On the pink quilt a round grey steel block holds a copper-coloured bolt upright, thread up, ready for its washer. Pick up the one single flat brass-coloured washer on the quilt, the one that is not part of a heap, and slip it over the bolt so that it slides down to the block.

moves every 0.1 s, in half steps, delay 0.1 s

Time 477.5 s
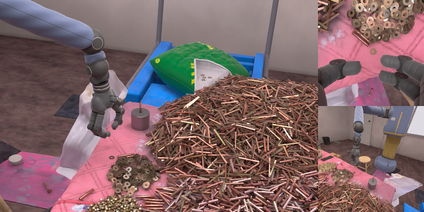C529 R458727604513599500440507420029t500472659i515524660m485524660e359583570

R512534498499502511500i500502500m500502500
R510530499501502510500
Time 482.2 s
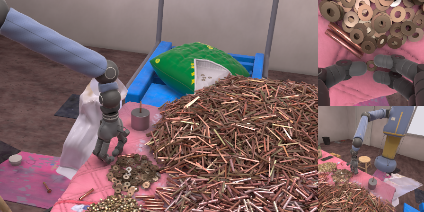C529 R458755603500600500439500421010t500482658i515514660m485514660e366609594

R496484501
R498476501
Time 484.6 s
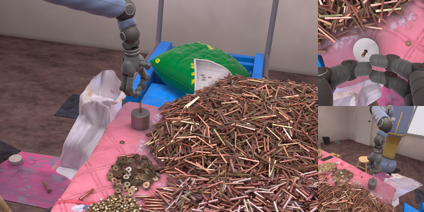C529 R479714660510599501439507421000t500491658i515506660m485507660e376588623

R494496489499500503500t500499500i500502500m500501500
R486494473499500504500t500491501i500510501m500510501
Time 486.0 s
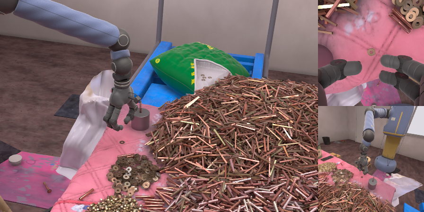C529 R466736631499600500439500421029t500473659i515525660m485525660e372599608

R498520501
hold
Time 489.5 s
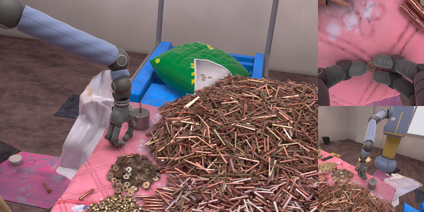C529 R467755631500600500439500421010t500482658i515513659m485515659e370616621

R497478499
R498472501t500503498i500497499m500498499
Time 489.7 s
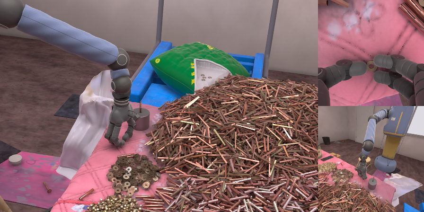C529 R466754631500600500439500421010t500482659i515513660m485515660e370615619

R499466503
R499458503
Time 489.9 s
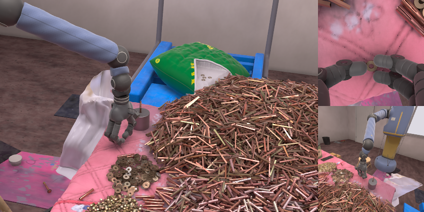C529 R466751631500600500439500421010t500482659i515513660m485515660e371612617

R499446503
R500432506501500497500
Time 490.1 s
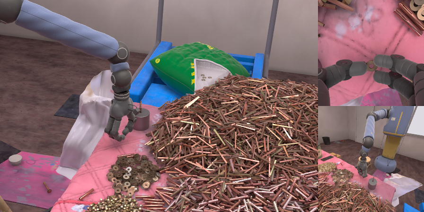C529 R466747631500600500439500421010t500482658i515513660m485515660e371608614

R503416514
R507406521501500497500
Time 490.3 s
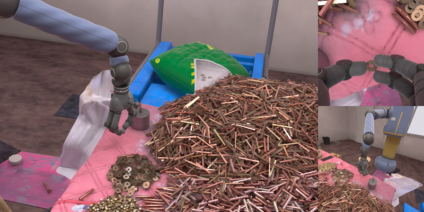C529 R467739631502600500439501421010t500482658i515513660m485515660e371603609

R511404532501500497500
R516408539499500496500
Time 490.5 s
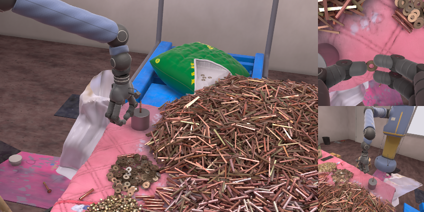C529 R468729634503600500439502421010t500482658i515513660m485515660e372595605

R520416552501500496500
R527426565501500496500
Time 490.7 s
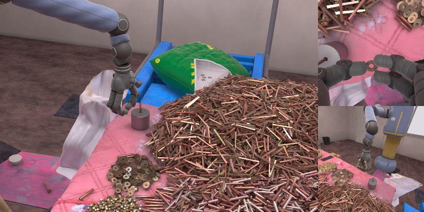C529 R470720639505600500439503421010t500482658i515513660m485515660e372589604

R530446574501500496500
R535464583501500496500
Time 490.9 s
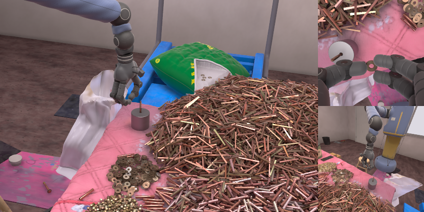C529 R473712646506600500439504421010t500482658i515513660m485515660e373585607

R530490576501500496500
R527512565500500494500
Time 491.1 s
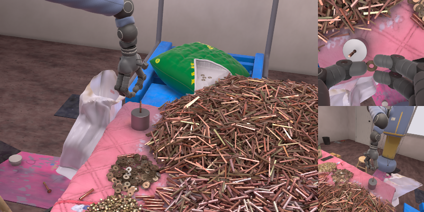C529 R477709654508600501439505421010t500482658i515513660m485515660e375583614

R517526545500500494500
R513530532500500494500
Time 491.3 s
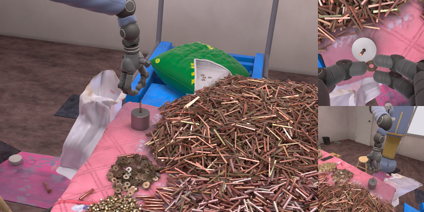C529 R479712660510600501439507421010t500482658i515513660m485515660e376586622

R507528519
R503522509
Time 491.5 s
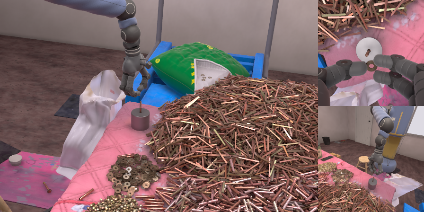C529 R481715663511599501439508421010t500482658i515513660m485515660e376588625

hold
R499502503501500497500
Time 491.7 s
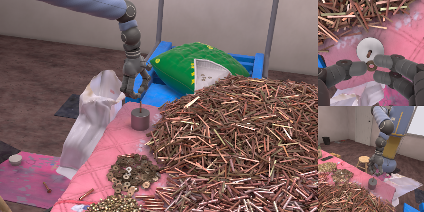C529 R481717664511599501439508421010t500482658i515513660m485515660e376590627

hold
hold
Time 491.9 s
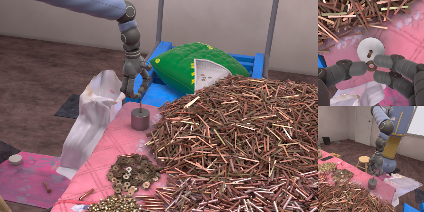C529 R481717664512599501439509421010t500482658i515513660m485515660e376591627

R510508503
R518516502
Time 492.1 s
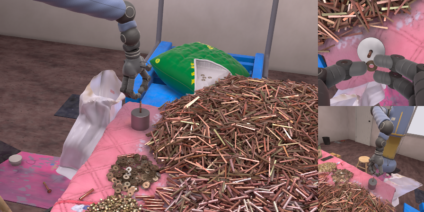C529 R481717664512599502439509421010t500482658i515513660m485515660e376591626

R515524506
R507524502
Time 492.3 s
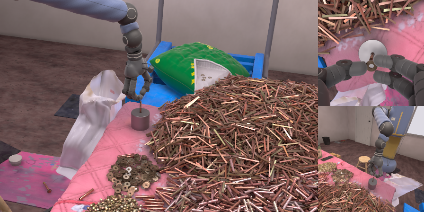C529 R483720664512599502439509421010t500482658i515513660m485515660e376593630

R501520502
R500514500
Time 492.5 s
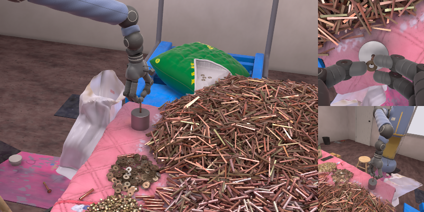C529 R484722664512599502439509421010t500482658i515513660m485515660e376596634

hold
hold
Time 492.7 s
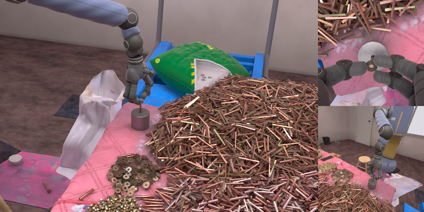C529 R484724664512599502439509421010t500482658i515513660m485515660e375597635

R498498501
hold
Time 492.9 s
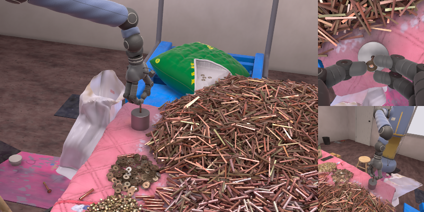C529 R484724664512599502439509421010t500482658i515513660m485515660e375597635

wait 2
R499500503
hold
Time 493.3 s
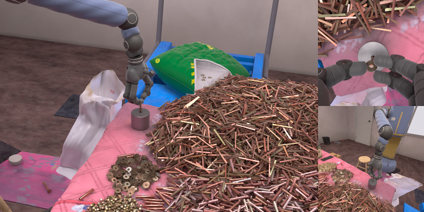C529 R484724664512599502439509421010t500482658i515513660m485515660e375597634

R499502503
R498504501
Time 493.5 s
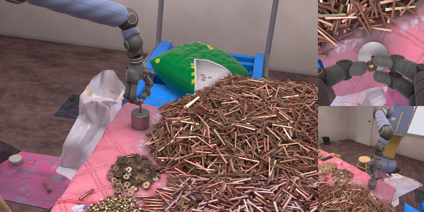C529 R484724664512599502439509421010t500482658i515513660m485515660e375598635

R498506501
hold
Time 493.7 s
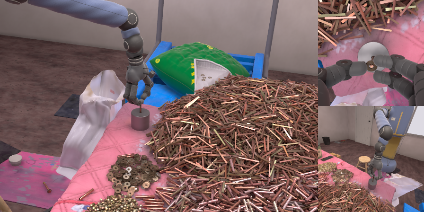C529 R484725664512599502439509421010t500482658i515513660m485515660e375598635

hold
hold
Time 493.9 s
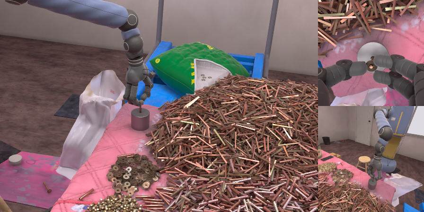C529 R484725664512599502439509421010t500482658i515513660m485515660e375599635

R499506503
R497516503
R497526503
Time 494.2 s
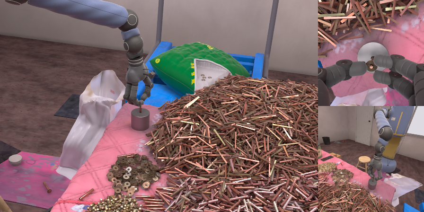C529 R484725664512599502439509421010t500482658i515513660m485515660e375599636

R498530501
R498532501
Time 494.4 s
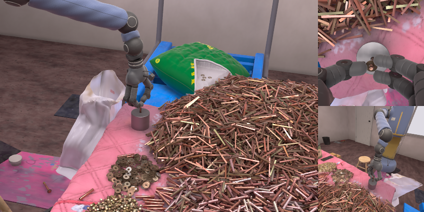C529 R484728664512599502439509421010t500482658i515513660m485515660e375601637

R498528501
R499522503
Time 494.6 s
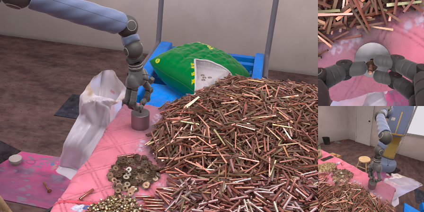C529 R484732664512599502439509421010t500482658i515513660m485515660e374604640

R499516503
R498508501
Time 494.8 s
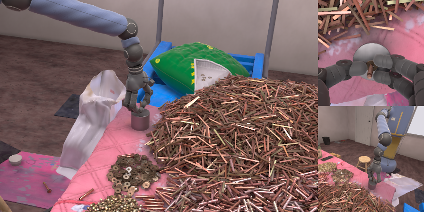C529 R484735664512599502439509421010t500482658i515513660m485515660e373607642

hold
hold
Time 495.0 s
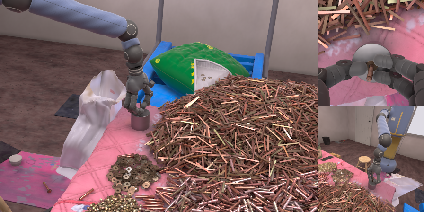C529 R484736664512599502439509421010t500482658i515513660m485515660e373608644

hold
R498496501t500501499i500498499m500499500
Rt500499500i500499500m500499500
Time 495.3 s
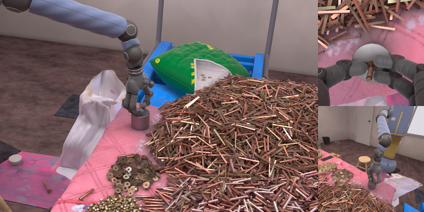C529 R484736664512599502439509421010t500482658i515513660m485515660e373608643

R498492501t500498500i500502500m500502500
R498488501t500497500i500503500m500503500
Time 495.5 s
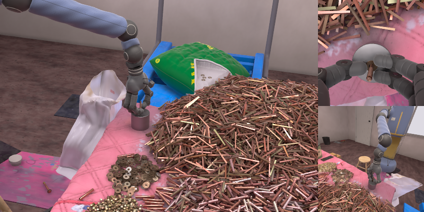C529 R484736664512599502439509421010t500482658i515513660m485515660e373608643

R498470501t500496500i500505500m500505500
R498452501t500491500i500511500m500510500
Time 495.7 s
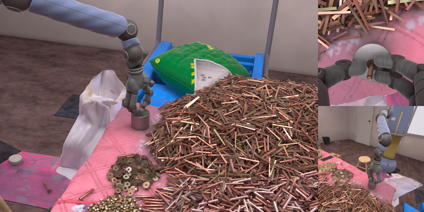C529 R484735664512599502439509421012t500481658i515514660m485516660e373607642

R498430501t500484501i500519500m500517500
R496422501500500500500t500486502
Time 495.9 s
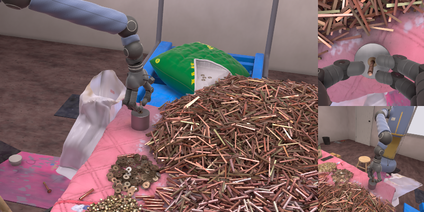C529 R484730664513599501439509421019t500477658i515518660m485520660e374603638

R494434500501500491500e502452415
R492456501502500482500e493468386
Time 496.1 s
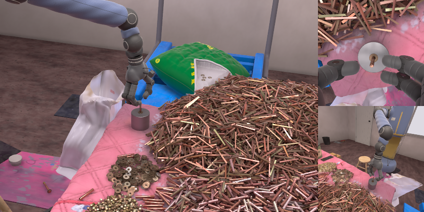C529 R484722664513599501439509421041t500467659i515530660m485530660e376596633

R489464498504500473500t500499500e482480362
R484462501503500467500t500500499e471484355
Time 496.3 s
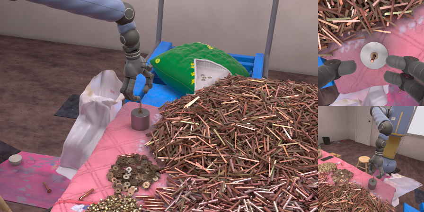C529 R484717664519598502440513421048t500464660i515534660m485534660e375591621

R477458500505500465500
R470460500506500462500t500501499
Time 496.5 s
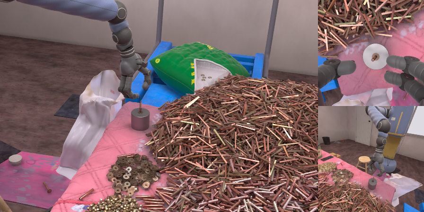C529 R482713664531595502442520421049t500463660i515535660m485534660e373589607

R465466497506500462500
R459472497505500465500
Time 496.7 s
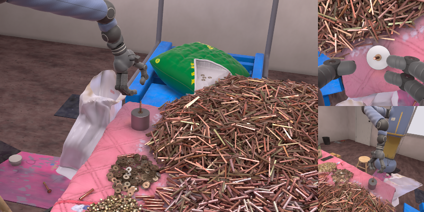C529 R480709664543590504445529422048t500464659i515535660m485534660e369587594

R453476497505498465500
R446478497505498465500
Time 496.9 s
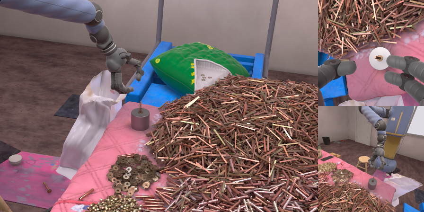C529 R476705663555584505450538422048t500464659i515535660m485534660e366586584

R446484495505500466500
R449488494504500469500
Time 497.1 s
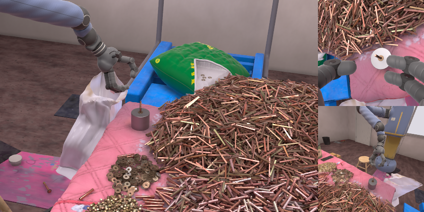C529 R471702663565576507456545423048t500464659i515535660m485534660e362586575

R456494496502500476500
R463496498502500480500
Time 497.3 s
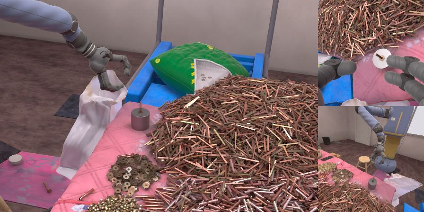C529 R466701662573568508461551423048t500464659i515535660m485534660e358587569

R478498499
R489500499501498496500
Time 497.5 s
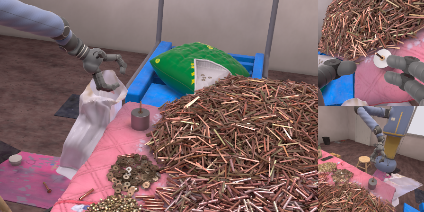C529 R462700662578562508464554424048t500464659i515535660m485534660e356588565

hold
hold
